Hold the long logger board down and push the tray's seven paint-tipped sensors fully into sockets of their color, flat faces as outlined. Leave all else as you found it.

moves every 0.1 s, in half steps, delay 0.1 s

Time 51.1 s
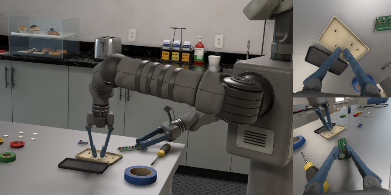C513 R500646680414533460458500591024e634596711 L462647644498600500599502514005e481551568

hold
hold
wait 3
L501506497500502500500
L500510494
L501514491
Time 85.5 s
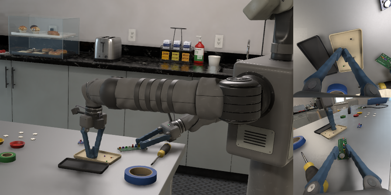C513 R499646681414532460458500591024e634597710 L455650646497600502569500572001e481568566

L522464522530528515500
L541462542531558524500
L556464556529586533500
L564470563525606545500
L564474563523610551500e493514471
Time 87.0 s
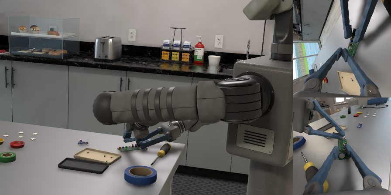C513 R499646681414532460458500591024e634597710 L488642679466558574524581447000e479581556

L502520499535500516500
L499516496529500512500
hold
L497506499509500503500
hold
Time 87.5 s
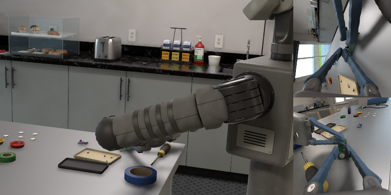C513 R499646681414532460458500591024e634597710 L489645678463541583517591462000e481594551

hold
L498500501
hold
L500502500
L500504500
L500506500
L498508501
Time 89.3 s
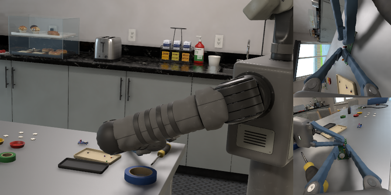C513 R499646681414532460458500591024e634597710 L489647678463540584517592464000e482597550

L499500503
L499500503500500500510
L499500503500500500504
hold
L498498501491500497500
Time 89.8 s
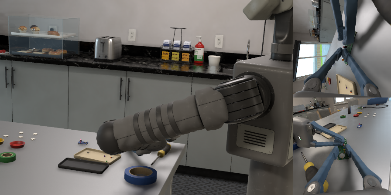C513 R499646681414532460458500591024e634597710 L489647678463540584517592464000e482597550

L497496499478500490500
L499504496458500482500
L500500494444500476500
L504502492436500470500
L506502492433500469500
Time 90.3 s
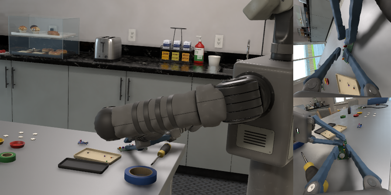C513 R499646681414532460458500591024e634597710 L488646678466558574523582447010e479585555

L506502492443500472500
L506502494456500481500
L505506496473500488500
L504510499
L500510500
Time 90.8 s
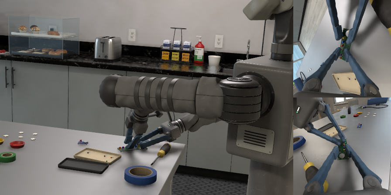C513 R499646681414532460458500591024e634597710 L489647676478585548535552422010e481567569

L500512500
hold
hold
hold
L500496500500500500503e501488502
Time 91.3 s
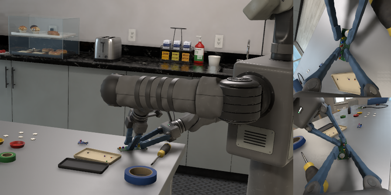C513 R499646681414532460458500591024e634597710 L489648676479586546535551421010e482567569

L497482499499498498500
L493468492500492494500
L488460481500478487500
L478466465499450471495
L472474452500422456500
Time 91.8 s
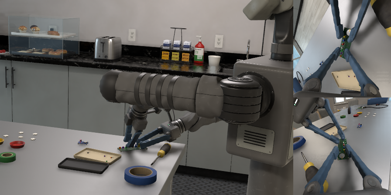C513 R499646681414532460458500591024e634597710 L489644675479587545541549423013e481563568

L466484446500402448500
R503516501 L467490443497392446500
L468494447496388449500e496470489
L471498448495386453500
L469500449493386458500
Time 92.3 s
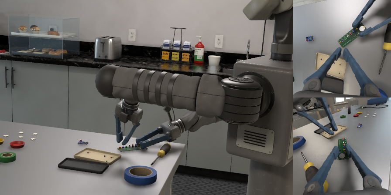C513 R499646681414532460458500591024e634597710 L482640664485593532592525470007e479558563

L468502447492384461500
L468504447488382464500
L470506447488382468500
L471508448487382473500e507470508
L468510447484380478500e507470510
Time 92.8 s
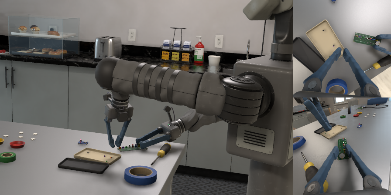C513 R499646681414532460458500591024e634597710 L475640651492599515581497559007e479551562

L467514443483380480500e508472512
L467516443482384485500
L472520452486410490500
L478522463490440495500
L487518479493470498500
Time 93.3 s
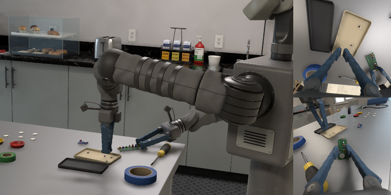C513 R499646681414532460458500591024e634597710 L469643641498600501517499598007e480547563

L493510490
hold
hold
L502498499504510499500
L506496500510522497500
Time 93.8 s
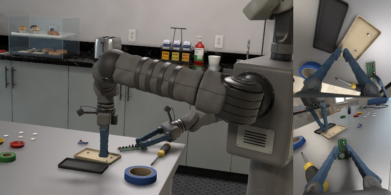C513 R499646681414532460458500591024e634597710 L468645638499600498504502600007e480548564

L511500501517540494500
L513506502523552495500
L511512501522548495500
L509514501518534496500
L505516503510518499500
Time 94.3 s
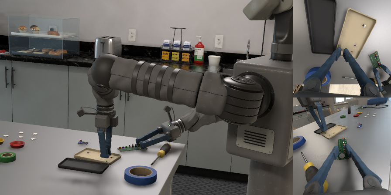C513 R499646681414532460458500591024e634597710 L470646638503600509530490595007e476551555

L503518501504508499500
L500518500
L500514500
L500512500
L501510502
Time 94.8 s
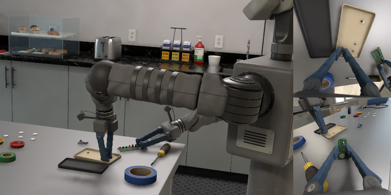C513 R499646681414532460458500591024e634597710 L470649638505599513538486592007e475555552

hold
L501504504
L502500506
L502500508
L503500510
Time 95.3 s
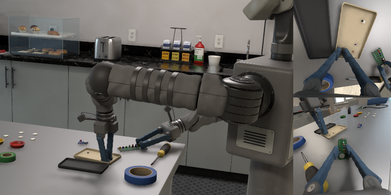C513 R499646681414532460458500591024e634597710 L471650639505599513538486592007e475556553

L503500510
L503502510
L503502510
L502502508
hold
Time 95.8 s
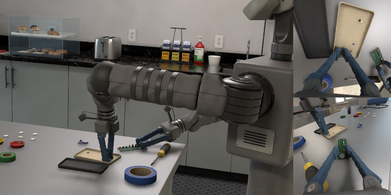C513 R499646681414532460458500591024e634597710 L471650641505599513538486592007e476556555

L500496500
L497488499
L495480497498492501500
L493474498492480501500
L491474499482460502500
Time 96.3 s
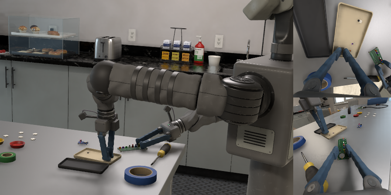C513 R499646681414532460458500591024e634597710 L471648641505599513537486592007e476555555

L487476500476446504500e525456559
L487482500478448505500
L489488499483460506500
L493494498490476503500
hold
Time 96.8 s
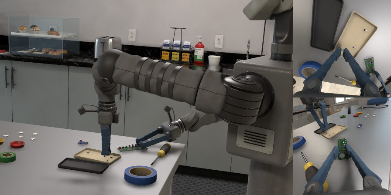C513 R499646681414532460458500591024e634597710 L469644640501600500506500600007e480547564

hold
hold
L504508501
L508518499500498500500
L513526500
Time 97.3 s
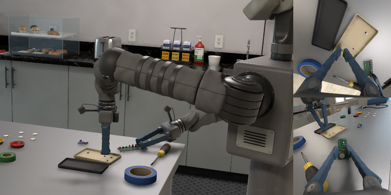C513 R499646681414532460458500591024e634597710 L469644640500600498501502600007e481547565

L512526498500496500500
L508524499
L504518501
L501516502
L500514500
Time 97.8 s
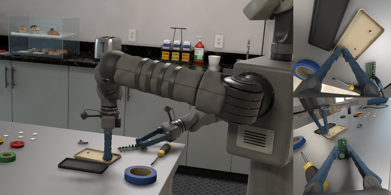C513 R499646681414532460458500591024e634597710 L471649640500600498499502600007e481549566

L500514500
L500512500
L500510500
L500508500
hold
hold
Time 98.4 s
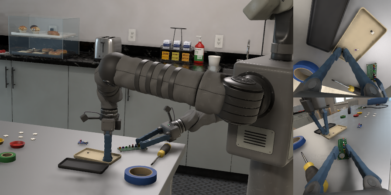C513 R499646681414532460458500591024e634597710 L471651640500600499499501600006e480550566

L500508500500500500494
hold
hold
hold
hold
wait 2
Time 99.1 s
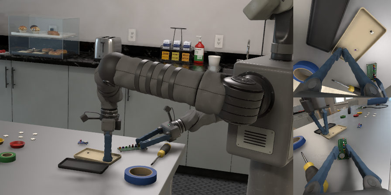C513 R499646681414532460458500591024e634597710 L471651640500600499499501600001e480550566

hold
L498500501505500503500
L501490502510502505500
L503478510520512508500
L507466521525528513500
L512464536528560521500
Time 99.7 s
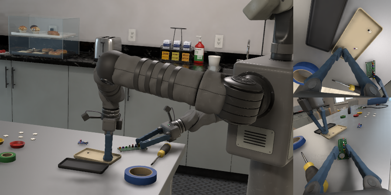C513 R499646681414532460458500591024e634597710 L471649641496600506503494600001e479549562

L515468548526590527500e490496468
L518474555520610538500
L517480553518616543500
L517482553516614549500
L515486552513612555500
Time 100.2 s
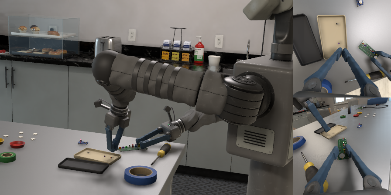C513 R499646681414532460458500591024e634597710 L475643651486595529568488572001e477548556

L515486552511610561500
L517490551509608567500e497512499
L517490551506606572500
L517492551504602577500
L517496551501598582500
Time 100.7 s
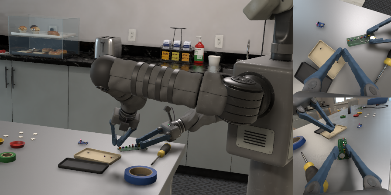C513 R499646681414532460458500591024e634597710 L478640663475581553594533494000e476552555

L517498553498594585500
L518500555497588589500
L516504556498580591500e512518536
L515510548504560577500e509540527
L512516536515538558500e503566510
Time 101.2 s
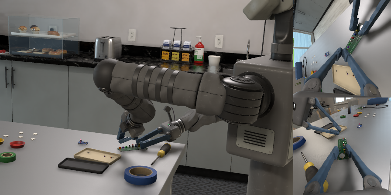C513 R499646681414532460458500591024e634597710 L482640674468564570538577448000e478555561

L509522520522518537500e495592485
L502522508529508524500e495604470
L501520502528502516500e495596466
L499516498525500511500
hold
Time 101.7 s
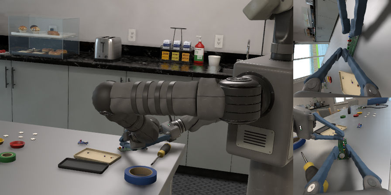C513 R499646681414532460458500591024e634597710 L483644676463545581518589458000e477570558

hold
hold
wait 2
L500504500
hold
L502506499
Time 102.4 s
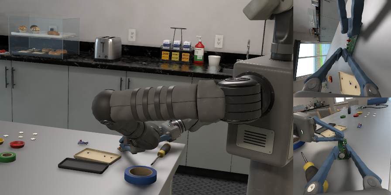C513 R499646681414532460458500591024e634597710 L483645676462541583517591463000e478577556

L500508500
L500508500
L500508500
L500508500
L500508500
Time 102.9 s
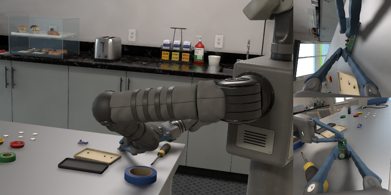C513 R499646681414532460458500591024e634597710 L483646676462541583517591463000e478578556

hold
hold
hold
hold
L500502500500500500510
L500502500500500500504
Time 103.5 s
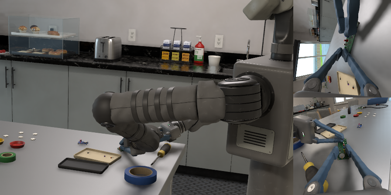C513 R499646681414532460458500591024e634597710 L483647676462541583517591463000e478578556

L498500501494500496500
L498496501482500491500
L499502498463500483500
L501500497446500475500e519344574
L505500496434502471500e551302607
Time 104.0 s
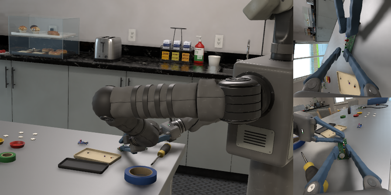C513 R499646681414532460458500591024e634597710 L483646676464549579520587455009e478572558

L505498496439500473500e575310615
L499494498449498479500e583350601
L496494499458498482500e574402579
L495494504463498483500e554448558
L500496506463498483500e529494537
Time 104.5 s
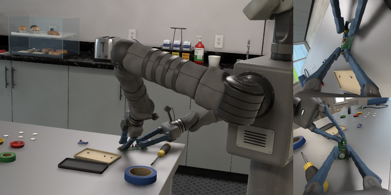C513 R499646681414532460458500591024e634597710 L483646675477583551534556424010e492537580

L504500505460498481500e507536523
L507506502451500478500e503572528
L504508501443500472500e523596551
L509508501443502472500e544606570
L509510501450502474500e563606578
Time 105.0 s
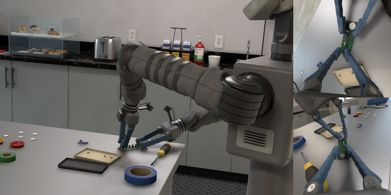C513 R499646681414532460458500591024e634597710 L483646676487596524540527412010e494546586

L508512498465502482500e558586563
L501514496e539556538
L499510496e515528514
L497506499498498501500
hold
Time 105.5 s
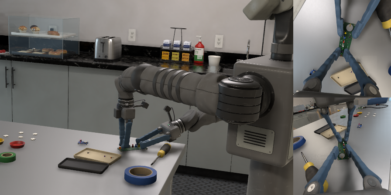C513 R499646681414532460458500591024e634597710 L485649676500600500541500409010e503563597

hold
L498500501500500500496
hold
hold
hold
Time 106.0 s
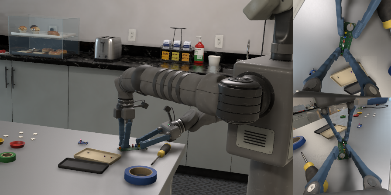C513 R499646681414532460458500591024e634597710 L484649676500600500541500409004e503563597

hold
L500498500
L500496500
L500488500
L500482500e494500496
L500480500500488500500
L500484500500468500500
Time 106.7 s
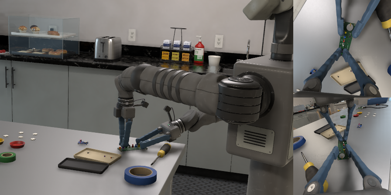C513 R499646681414532460458500591024e634597710 L485647676500600500541500409003e503562596

L501488502500436500500
L501490504500402500500
L501492504500378500500
L501494502500368500500e503500501
L501496502499364498500
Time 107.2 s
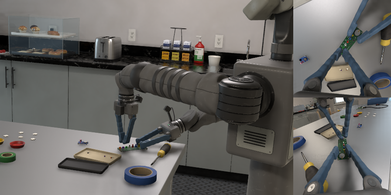C513 R499646681414532460458500591024e634597710 L485644676500600500580501440003e503560596

L503498501499364498500
L501498502499364498500
L501498502500364500500e500500500
L501498502500364500500e497504499
L501500502500364500500
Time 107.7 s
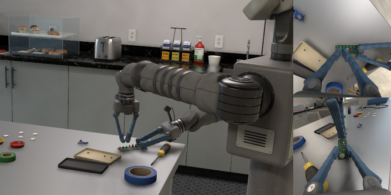C513 R499646681414532460458500591024e634597710 L485643676500600500594500535003e503560597

L503500501500364500500
L501502502500362500500e501500502
L501502502500362500500e500506500
L501504502500364500500
L501506502500382500500
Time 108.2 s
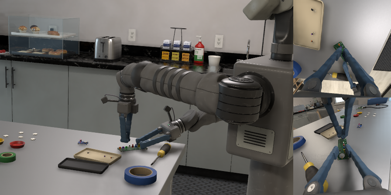C513 R499646681414532460458500591024e634597710 L485643676500600500521500598003e503560597

L501508502500410500500e500506500
L501512502502444499500e497512499
L500518500
L500518500500490500500
hold
